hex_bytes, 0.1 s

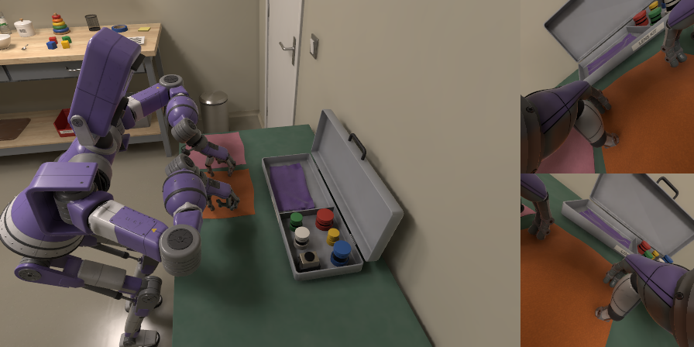R -132 793 775, 3 100 0, 99 -3 12, 50, tips 15 14 124, 24 79 125, 6 79 125, -10 40 66. L -153 793 955, 3 100 0, -99 3 -12, 50, tips 15 -14 124, 24 -79 125, 6 -80 125, -10 -40 66. Base. Camera 1613, 0 64 77, 100 0 0

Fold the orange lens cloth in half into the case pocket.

8008008008008008007AA8008008008008008008008008008008008007FE8028128008008007A1800800800800800800800800800800800800800800800
